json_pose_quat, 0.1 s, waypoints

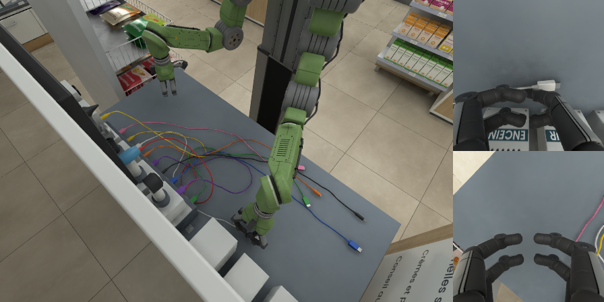R 350 -242 72, 0 0 -100, 50 86 0, 15, tips 19 -16 130, 18 16 130, -18 16 131, -18 -16 131. L 509 396 15, 30 3 -95, -9 100 0, 0, tips 0 0 146, 18 -11 108, -18 -11 108, -18 11 108. Base. Camera 682 478 821, -35 -38 -85, -74 67 1
{"right": {"position": [0.350, -0.242, 0.072], "rotation": [0.000, 0.261, 0.965, -0.001], "gripper": 0.015, "thumb": [0.019, -0.016, 0.130], "index": [0.018, 0.016, 0.130], "middle": [-0.018, 0.016, 0.131], "ring": [-0.018, -0.016, 0.131]}, "left": {"position": [0.509, 0.396, 0.015], "rotation": [0.154, -0.045, 0.987, 0.006], "gripper": 0.000, "thumb": [0.000, 0.000, 0.146], "index": [0.018, -0.011, 0.108], "middle": [-0.018, -0.011, 0.108], "ring": [-0.018, 0.011, 0.108]}, "base": [0.000, 0.000, 0.000]}

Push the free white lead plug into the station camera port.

{"right": {"position": [0.350, -0.241, 0.072], "rotation": [0.000, 0.259, 0.966, -0.001], "index": [0.018, 0.015, 0.130]}, "left": {"position": [0.498, 0.392, 0.015], "rotation": [0.148, -0.043, 0.988, 0.007]}, "base": [0.000, -0.001, 0.000]}
